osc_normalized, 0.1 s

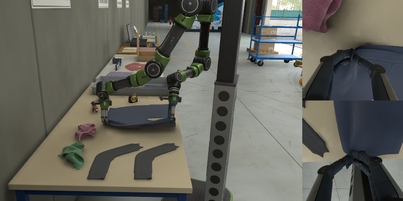R 168 185 931, 6 8 -100, 36 -93 -5, 0, tips 0 -11 145, 12 4 146, -12 3 146. L 583 243 868, -1 2 -100, 34 -94 -2, 0, tips 0 7 145, 12 -10 147, -12 -10 146. Base. Camera -242 1648 1556, 33 -89 -32, -94 -35 2

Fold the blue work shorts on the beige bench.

[0.016, -0.042, 0.060, 0.026, -0.005, 0.003, 1.00, 0.000, 0.000, 0.000, 0.000, 0.000, 0.000, 0.000, 0.000, 0.000, 0.001, -0.009, 0.024, 0.018, 0.004, 0.000, 1.00, 0.000, 0.000, 0.000, 0.000, 0.000, 0.000, 0.000, 0.000, 0.000, 0.000, 0.000, 0.000]
